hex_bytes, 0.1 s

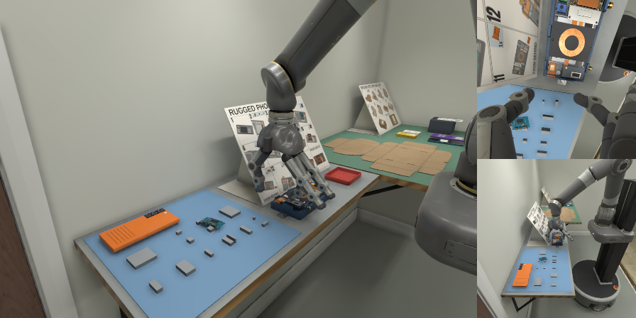R 98 307 638, -1 100 0, 80 0 -60, 72, tips 0 -53 176, 30 125 157, 0 41 172, -30 125 157. Base. Camera 1183, 0 33 94, 100 1 0

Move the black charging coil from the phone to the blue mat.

90184880F8167E57E29548007BC84D8007F37FE8007BF7FB800800800800800800
